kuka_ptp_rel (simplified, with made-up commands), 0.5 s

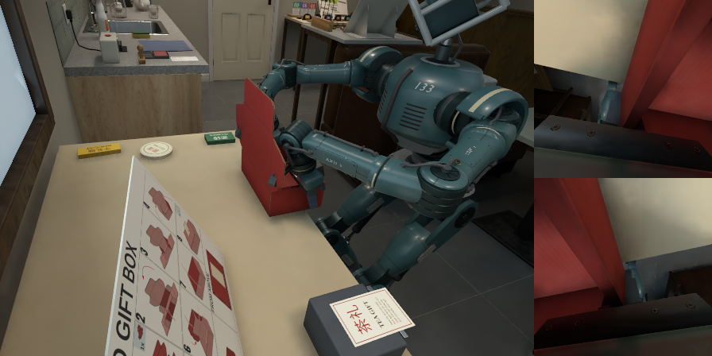R joints 82 28 -85 86 101 -101 59, 434 -116 823, -35 0 -94, 1 -100 -1, 9. L joints 82 28 -84 87 100 -101 62, 430 109 823, -34 0 -94, 1 -100 0, 9. Torso joints 278. Base. Camera 819 694 1334, -34 -77 -54, -93 35 8

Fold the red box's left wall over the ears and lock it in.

R: PTP_REL {A1 1.67, A2 -10.06, A3 -0.44, A4 -24.20, A5 -2.70, A6 -2.99, A7 -14.14}
R: GRIP(0.0)
L: PTP_REL {A1 2.58, A2 -9.96, A3 -1.76, A4 -24.72, A5 -1.34, A6 -2.61, A7 -14.70}
L: GRIP(0.0)
SET_torso({t1 1.1})
